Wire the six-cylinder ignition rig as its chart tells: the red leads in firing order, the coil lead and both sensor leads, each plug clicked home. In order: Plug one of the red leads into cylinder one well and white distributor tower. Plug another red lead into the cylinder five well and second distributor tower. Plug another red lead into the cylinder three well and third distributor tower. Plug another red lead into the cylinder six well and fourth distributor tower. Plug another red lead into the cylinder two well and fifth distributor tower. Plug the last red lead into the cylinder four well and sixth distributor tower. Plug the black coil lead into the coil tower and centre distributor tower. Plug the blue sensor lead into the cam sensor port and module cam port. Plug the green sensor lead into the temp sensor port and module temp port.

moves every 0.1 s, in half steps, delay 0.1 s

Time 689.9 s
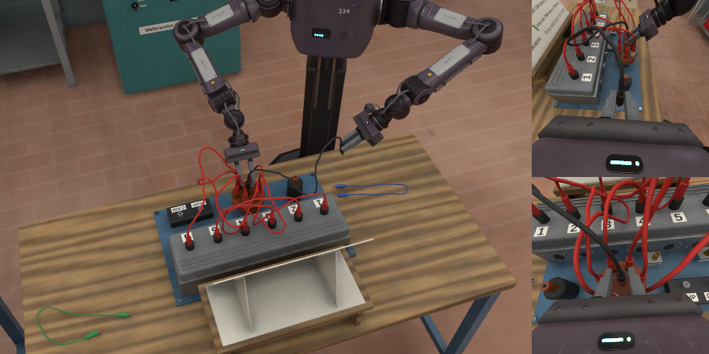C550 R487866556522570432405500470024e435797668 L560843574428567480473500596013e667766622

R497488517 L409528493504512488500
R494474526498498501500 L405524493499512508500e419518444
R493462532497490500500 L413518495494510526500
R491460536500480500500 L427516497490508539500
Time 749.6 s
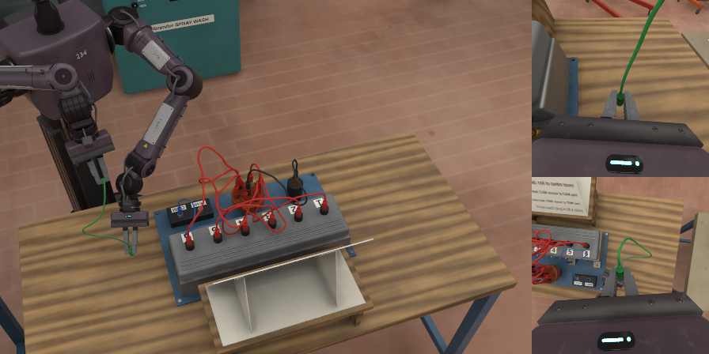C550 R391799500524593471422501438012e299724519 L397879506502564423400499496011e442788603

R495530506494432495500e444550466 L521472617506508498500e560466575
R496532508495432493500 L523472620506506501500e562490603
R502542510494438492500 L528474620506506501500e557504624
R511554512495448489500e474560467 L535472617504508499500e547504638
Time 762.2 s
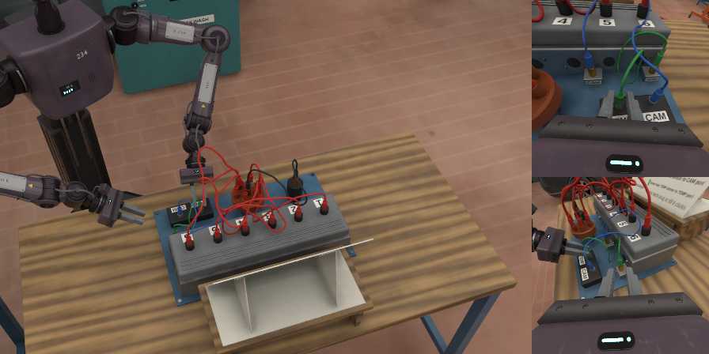C550 R401859518586550497496500400021e275783504 L446883546511555417401500486021e457795659

R431464502 L497474524
R455476502 L495464535497500500500
R481488501 L497446548
L492430559
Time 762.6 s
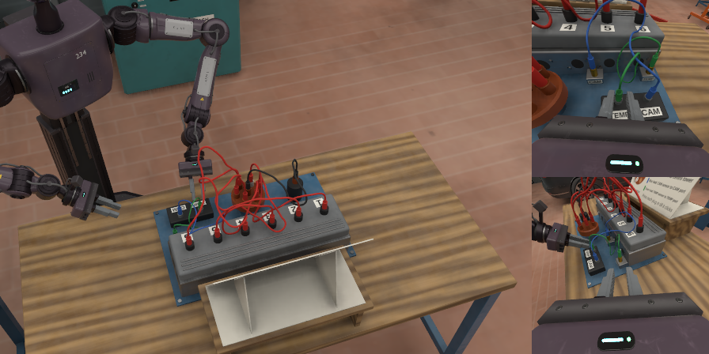C550 R387852518586550497496500400021e261780511 L445877553512554417401500486021e456790669

L487420572
R497498502 L482418583
L479430585
L480446580
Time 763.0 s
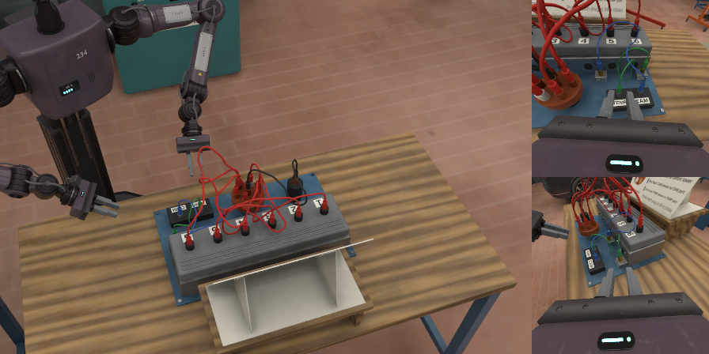C550 R387852518586550497497500400021e261780511 L443859569512554417401500486021e446781693

L484464560
L490478539
L495492518
L499498506
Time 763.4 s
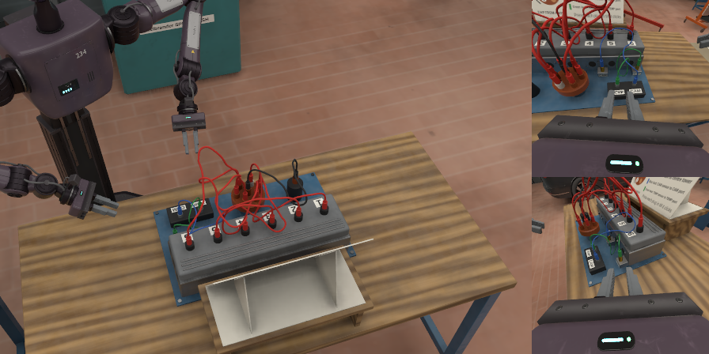C550 R387852518586550497496500400021e261780511 L440853581512554417401500486021e437777704

hold
hold
hold
R498500501
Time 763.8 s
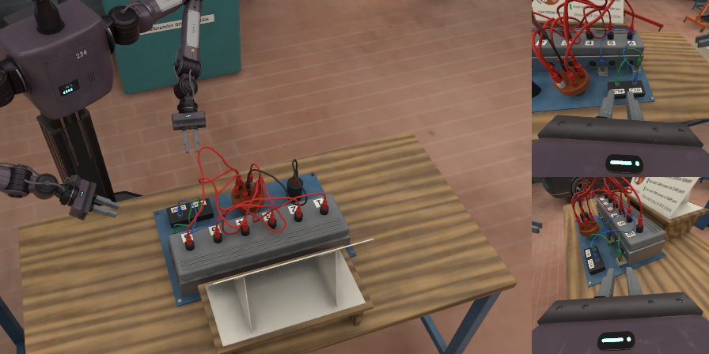C550 R387852518586550497496500400021e261780511 L440853581512554417401500486021e437777705

hold
hold
hold
L498498501
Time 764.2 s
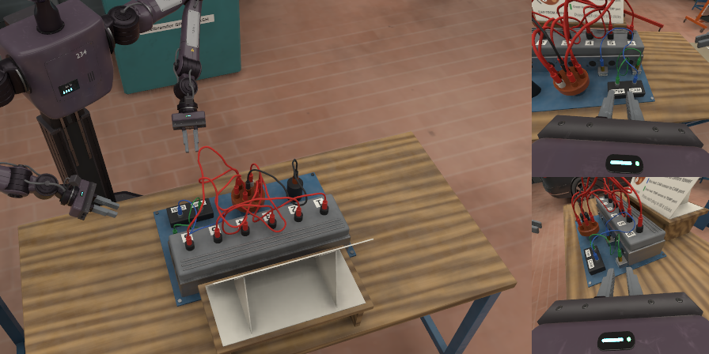C550 R387852518586550497496500400021e261780511 L440853581512554417401500486021e437777705

hold
hold
hold
hold
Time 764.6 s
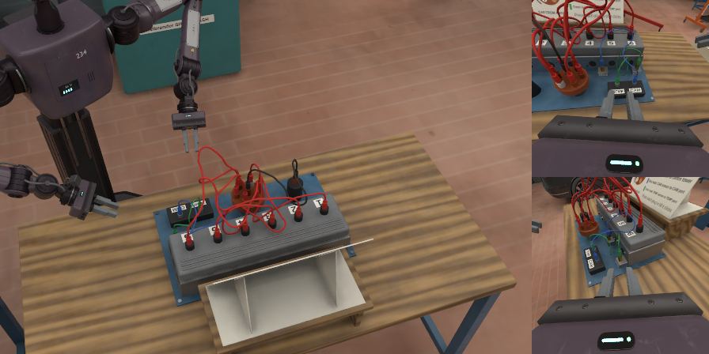C550 R387852518586550497496500400021e261780511 L440852581512554417401500486021e437777705

hold
hold
hold
hold
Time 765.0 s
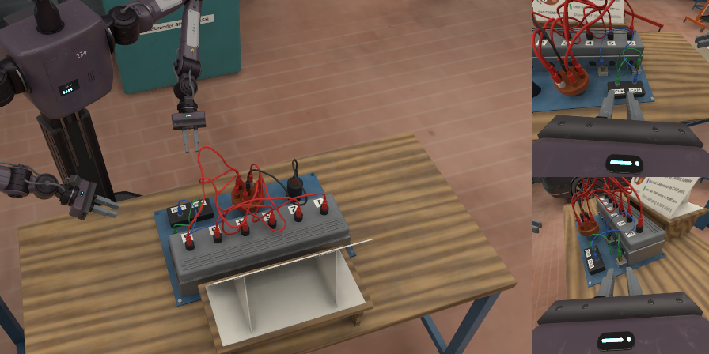C550 R387852518586550497496500400021e261780511 L440852581512554417401500486021e437777705

done
